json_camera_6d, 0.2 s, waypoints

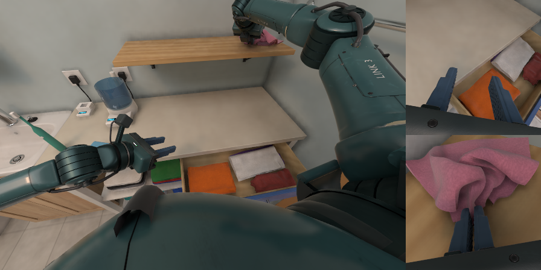R 218 -429 615, 42 -10 90, 85 39 -36, 5. L -117 31 430, 56 -12 82, 75 50 -43, 45. Base. Head -20 49. Camera 1398, 0 -66 -75
{"right": {"position": [0.218, -0.429, 0.615], "rotation": [0.314, -0.918, -0.243, 0.851, 0.385, -0.356], "gripper": 0.005}, "left": {"position": [-0.117, 0.031, 0.430], "rotation": [0.360, -0.854, -0.375, 0.747, 0.505, -0.433], "gripper": 0.045}, "base": [0.000, 0.000, 0.000], "head": [-0.350, 0.849]}

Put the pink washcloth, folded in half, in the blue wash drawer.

{"right": {"position": [0.218, -0.442, 0.586], "rotation": [0.312, -0.918, -0.243, 0.852, 0.384, -0.356], "gripper": 0.004}, "left": {"position": [-0.117, 0.030, 0.430], "rotation": [0.360, -0.854, -0.375, 0.747, 0.505, -0.433], "gripper": 0.045}, "base": [0.000, 0.000, 0.000], "head": [-0.350, 0.844]}
